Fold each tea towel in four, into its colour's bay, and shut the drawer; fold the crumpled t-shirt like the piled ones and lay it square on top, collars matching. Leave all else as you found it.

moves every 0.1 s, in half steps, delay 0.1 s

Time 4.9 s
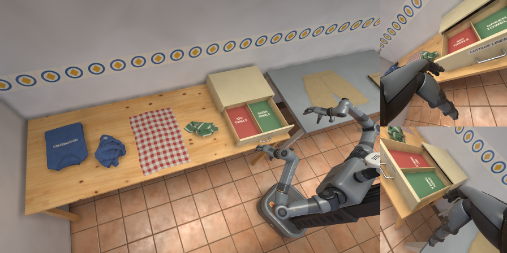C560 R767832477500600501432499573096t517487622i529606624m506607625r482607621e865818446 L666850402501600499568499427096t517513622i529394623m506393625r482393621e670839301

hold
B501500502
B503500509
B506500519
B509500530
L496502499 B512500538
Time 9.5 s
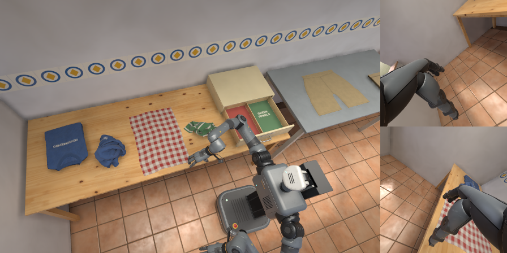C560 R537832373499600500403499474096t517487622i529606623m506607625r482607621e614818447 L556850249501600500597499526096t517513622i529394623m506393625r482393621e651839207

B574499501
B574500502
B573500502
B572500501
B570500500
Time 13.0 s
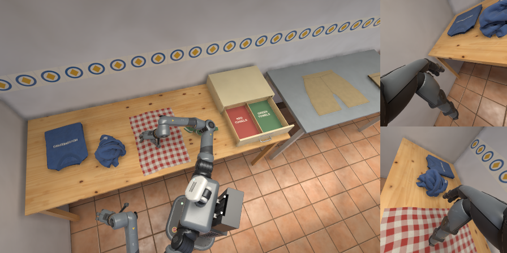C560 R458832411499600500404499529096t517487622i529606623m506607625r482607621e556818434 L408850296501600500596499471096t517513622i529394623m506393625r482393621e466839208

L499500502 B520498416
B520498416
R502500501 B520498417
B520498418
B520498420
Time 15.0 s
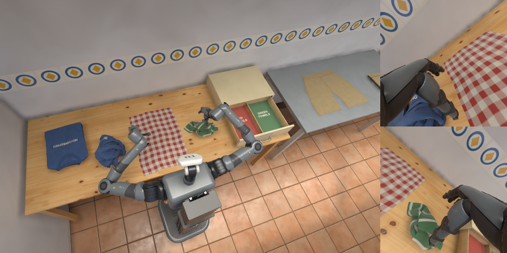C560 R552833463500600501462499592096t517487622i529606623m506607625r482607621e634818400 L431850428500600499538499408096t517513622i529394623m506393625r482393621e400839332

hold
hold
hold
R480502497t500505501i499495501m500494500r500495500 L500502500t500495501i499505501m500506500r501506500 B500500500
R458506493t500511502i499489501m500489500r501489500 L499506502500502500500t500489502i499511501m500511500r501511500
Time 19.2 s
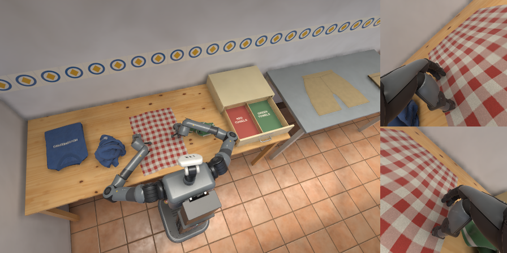C560 R504888459501600499468501595070t517503623i527590625m506590625r484590621e601842425 L431888430500600499532499405070t517496623i527410625m506409625r484410621e405852324

R500506500 L500508500
R501506498 L500508500
R501508498 L500506500
L502506501
R500508500 L502508501
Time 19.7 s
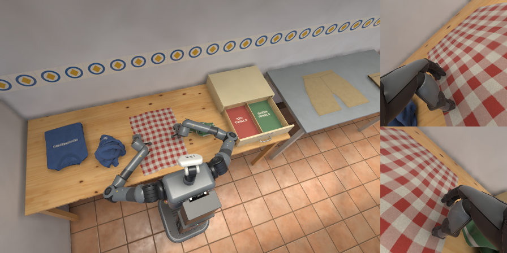C560 R504889459500600499468501595070t517503623i527590625m506590624r484590621e601842425 L431889430500600499532499405070t517496623i527410625m506409625r484410621e405853324

hold
Rm500500501 L500504500
hold
Lm500501500
hold
R501508498
L500506500
Rm500500501
L500508500m500501501
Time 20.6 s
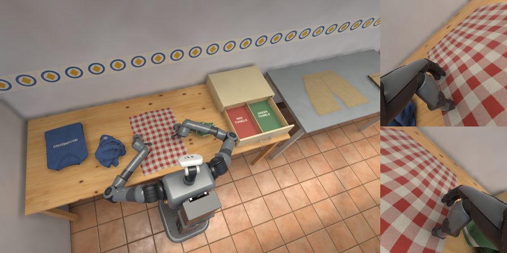C560 R504889459500600500468500595070t517503623i527590625m506590624r484590621e601842425 L431890431500600500532500405070t517496623i527410625m506410624r484410621e406853324

hold
Rm500500501
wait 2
R500508500498500499500 L500508500498500499500
R501508498501500502500 L500510500502500501500
R501508498503500503500 L500510500504500501500
R501508498m500500501 Lt500499501
L498510499
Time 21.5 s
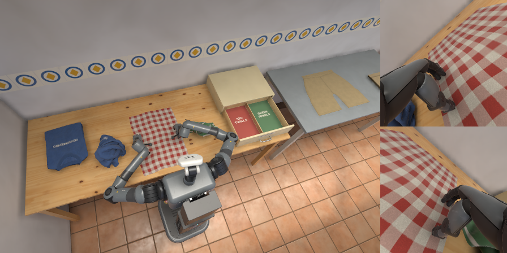C560 R504889459499600502468497595070t517504623i527590625m506590625r484590621e602842424 L431890431499600502532502405070t517497623i527410625m506411625r484410621e406854323

Lm500499500
Rt500499501
Rm500499500
hold
R500510500t500504500i500495500m500495500r500495500 Lt500496500i500505500m500505500r500505500
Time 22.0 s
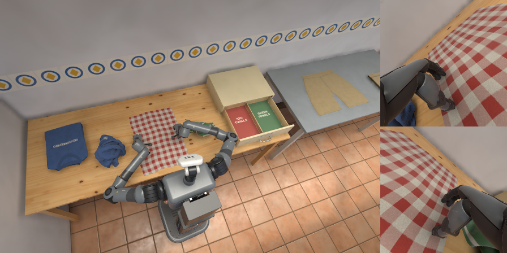C560 R504889459499600502468498595069t517504624i527590625m506590625r484590621e602842424 L431890431499600502532502405070t517496624i527410625m506410625r484410621e406854323

Rt500503500 L498510499500500500500
R500508500r500495500 L498510499498500499500r500505500
R499508502499500498500t500504500i500495500m500495500r500495500 L498508501t500496500i500505500m500505500r500505500
Ri500495500m500495500r500495500 Lt500496500i500505500m500505500r500505500
Ri500495500m500495500r500495500 Li500505500m500505500r500505500
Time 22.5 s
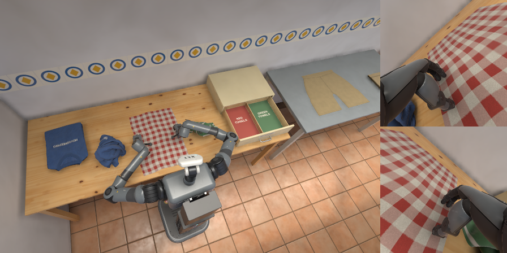C560 R504889459499600502468498595063t517506624i527583625m506586625r484584621e602842425 L431890431499600501532501405062t516494624i527417625m506415625r484416621e406854323

R502508499500500500500t500504500i500495500m500495500r500495500 L498510499t500495500i500505500m500505500r500505500
Rt500504500i500495500m500495500r500495500 Li500505500m500505500r500505500
Rt500504500i500495500m500495500r500495500 Li500505500m500505500r500505500
Rt500505500i500495500m500495500r500495500 Lt500495500i500505500m500505500r500505500
Ri500495500m500495500r500495500 Lt500495500i500505500m500505500r500505500
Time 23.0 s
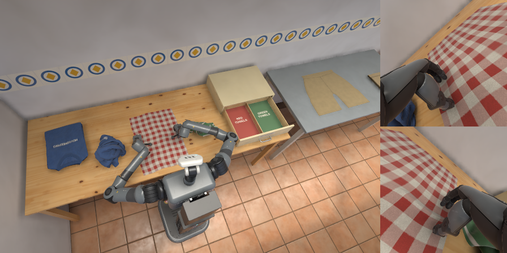C560 R504889459499600502468498595054t517508624i526576625m506580625r485576621e602842425 L431890430499600501532501405054t516493624i526424625m506421625r485424621e406854323

Rt500505500i500495500m500495500r500495500 Lt501494500i500505500m500505500r500505500
Rt500506500i500495500m500495500r500495500 Lt501494500i500505500m500505500r500505500
Ri500495500m500495500r500495500 Lt501494500i499505500m500505500r500505500
Rt500506500i499495500m500495500r500495500 Lt500493500i499506500m500505500r500505500
Rt500506500i499495500m500495500r500495500 Lt500493500i499506500m500505500r500505500
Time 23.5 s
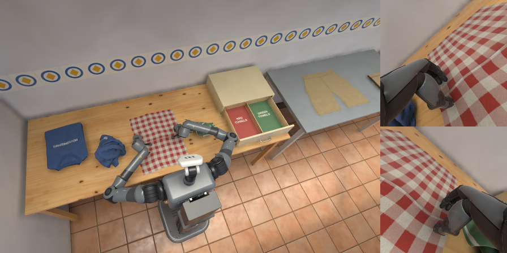C560 R504889459499600501468498595043t517511624i525568625m506573625r485569621e602842425 L431890430499600501532501405043t517489623i526431625m506428625r485431621e406854323

Rt500507500i499495500m500495500r500495500 Lt500493500i499506500m500505500r500505500
Rt500507500i499494500m500495500r500495500 Lt501493500i499506500m500505500r500505500
Rt500507500i499494500m500495500r500495500 Lt501493500i499506500m500505500r500505500
Rt500507500i499494500m500495500r500495500 Lt501493500i499507500m500505500r500505500
Rt501507500i499494500m500495500r500495500 Lt500493500i499507499m500505500r500505500
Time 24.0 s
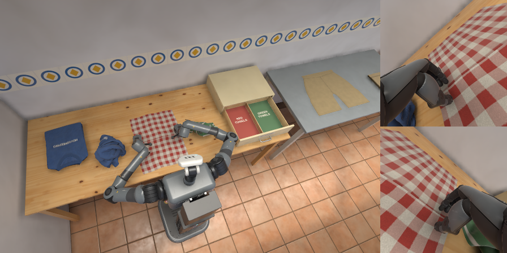C560 R504889459499600501468498595030t516516624i525560625m506566625r486561621e602842425 L431890431500600501532501405029t517482624i525439625m506435625r486439621e406854323

Rt501508500i499493500m500495500r500494500 Lt500493500i499507499m500505500r500505500
Rt501508500i499493500m500495500r500494500 Lt500493500i499507499m500506500r500505500
Rt500508500i499493499m500495500r501494500 Lt500493500m500506500r500505500
Rt500509500i499493498m500494500r501494500 L498510501t500492500i500505500m500506500r500506500
Rt500509500m500494500r501494500 Lt500491500i500505500m500506500r500506500
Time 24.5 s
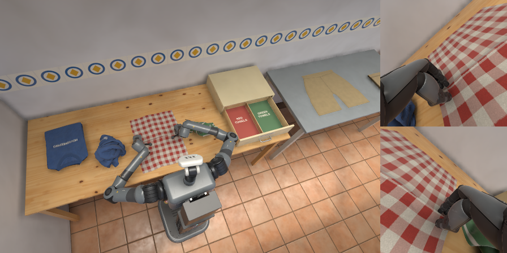C560 R504889459499600501468498595015t517523624i524551625m506559625r487553621e602842425 L432890430500600501532501405015t516477624i524447625m506444625r487446621e406854323

Rt500507499m500494499 Lt500491500i500505499m500506500r500505500
Rt500503499m500494499 Lt501490500m500506500
Rm500494499 Lt501489499m500505499
Rm500494499 Lt501491498m500502499
Rt501507499i500501500m500499499 Lt502477493i499510496m500507497
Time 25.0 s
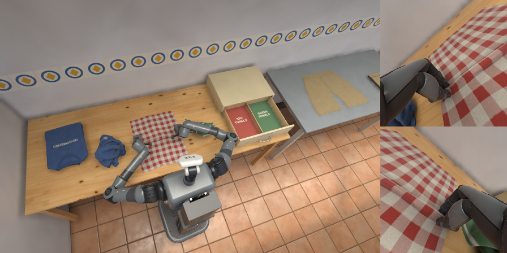C560 R504889459499600502468498595008t516526624i524548624m506552625r487547621e602842425 L432890430500600501532501405004t516470625i524451624m506450626r487452621e406854323

Rt502521494i499494497m500496497 Lt504465486i499517492m500510494
Rt504534488i499486493m500492495 Lt506459481i498521489m500513493
Rt505538483i499483491m500489494
Rr500501500
R501508502i499482491 Lm500513493
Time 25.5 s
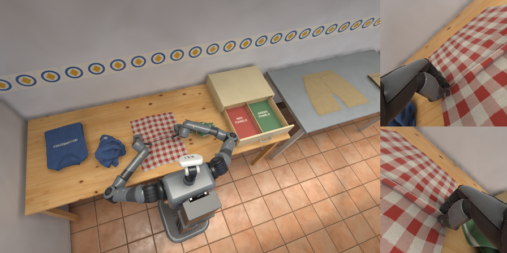C560 R504889459499600502468498595000t517534623i524547623m506549623r487547621e602842425 L432890431500600502532502405000t516466624i524452624m506450625r487452621e406854323

R501510502t505534484m500491496
Ri498481491
hold
Rt505535484i498481490m500491496 L496512499
Rt505536484m500490496
Rt505536483m500490495
Rt505536483
R501508502t505537483 L496510499
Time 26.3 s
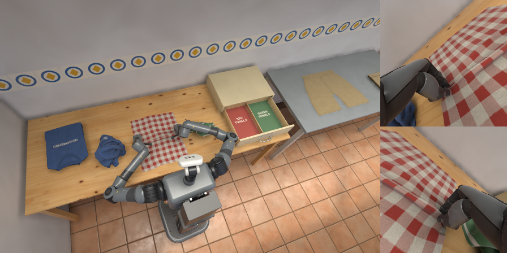C560 R504889459499600502468498595000t516534623i523547624m506548624r487548621e602842425 L432890431500600502532502405000t516466624i524452624m506451625r487452621e406854323

R501500502 L496502499
R501490502 L496492499
R501476502i498480489m500489494 L498478499
R502464501 L498464499
R502460499 L499458498
R502460499 L498458499
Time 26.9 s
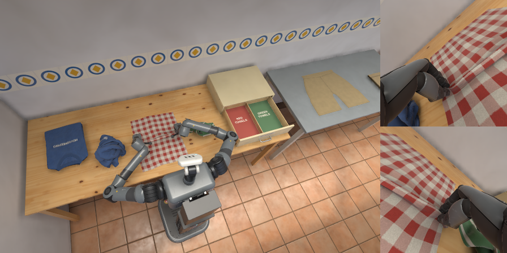C560 R504884459499600501468498595000t516535623i524548624m506549625r487548621e602840425 L431885431500600501532501405000t516466624i524452624m506451625r487452621e405852324

R502460501 L498460501
R502460501 L499460502
R502460501 L500458500
R502462501501500498500 L500460500
R502468501 L498468499
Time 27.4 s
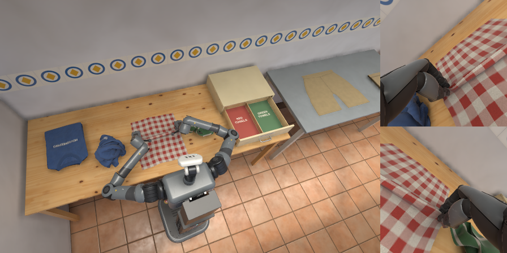C560 R504873459499600502468498595000t516535623i524548624m506549625r487548621e602836427 L431874431500600501532501405000t516466624i524452624m506451625r487452621e403849326

R500476500 L498476499
L498486499
hold
R502500501
hold
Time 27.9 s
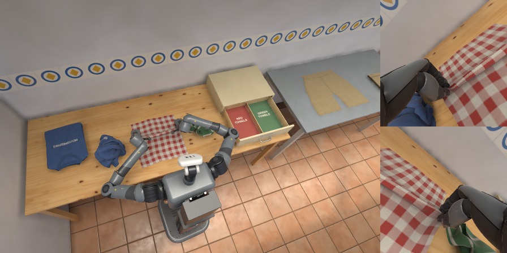C560 R504868459500600502468498595000t516535623i524548624m506549625r487548621e601833428 L431869431500600501532501405000t516466624i524452624m506451625r487452621e403847328

hold
hold
R500500500 L500498500
R500486500498498499500e496502501 L500484500
R499468502 L498468499
R499450504500498500500 L498450501500498500500
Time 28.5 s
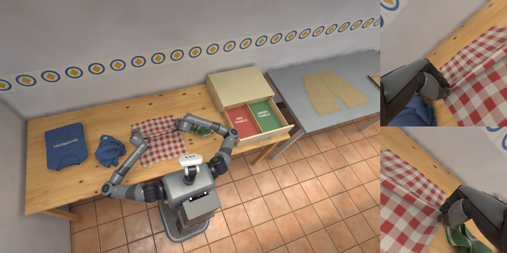C560 R504866459500600501467499594000t516535623i524548624m506549625r487548621e601833428 L431867431500600501532501405000t516466624i524452624m506451625r487452621e403847328

R499438504500496500500 L497436503500496500500
R497434505 L495432503500496500500
R494436509499496498500 L495436505500496500500e492470523
R491442510499496498500 L493442504
R489446510498496499500 L492446506500496500500
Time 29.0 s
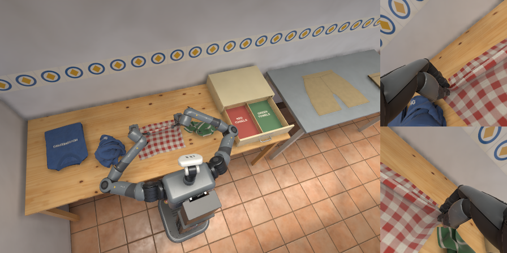C560 R503849460500600500464500593000t516535623i524548624m506549625r487548621e598827431 L430851432500600501535501406000t516466624i524452624m506451625r487452621e401841334

R489452510500494500500 L492450506500494500500
R488456513500492500500 L492454506498492499500
R485460517500492500500e479488509 L490458508500492500500
R480460520500490500500e473492509 L487462509500490500500
R475462524500488500500 L485462510500488500500
